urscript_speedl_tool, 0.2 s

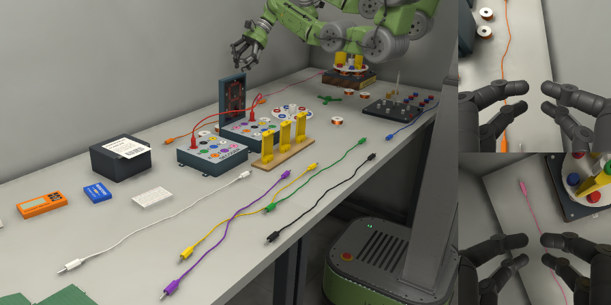R 350 374 1922, 19 96 18, 52 6 -85, 12, tips 18 -14 131, 18 14 130, -18 16 146, -18 -16 147. L 35 398 1568, -55 75 -37, -68 -15 71, 12, tips 18 14 131, 18 -14 130, -18 -16 147, -18 16 147. Base. Camera 560, 0 43 90, 100 0 0

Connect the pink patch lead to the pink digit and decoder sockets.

speedl(in_tool([0.192, -0.061, 0.104, -0.03, 0.26, -0.13]), a=5) # right
rq_move(232) # right
set_thumb([0.000, 0.000, 0.000]) # right
set_index([0.000, 0.000, 0.000]) # right
set_middle([0.000, 0.000, 0.000]) # right
set_ring([0.000, 0.000, 0.000]) # right
speedl(in_tool([-0.167, 0.008, -0.061, -0.16, 0.38, 0.36]), a=5) # left
rq_move(231) # left
set_thumb([0.000, 0.000, 0.000]) # left
set_index([0.000, 0.000, 0.000]) # left
set_middle([0.000, 0.000, 0.000]) # left
set_ring([0.000, 0.000, 0.000]) # left
set_base([0.000, 0.000, 0.00])
